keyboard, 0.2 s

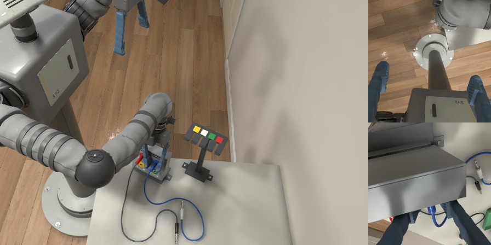R -14 1061 530, -2 90 -44, 90 -17 -40, 30. L -93 631 732, 0 100 0, -44 0 -90, 124. Camera 1181, 8 82 57, 100 -9 0

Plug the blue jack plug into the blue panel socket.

R> r6 w1
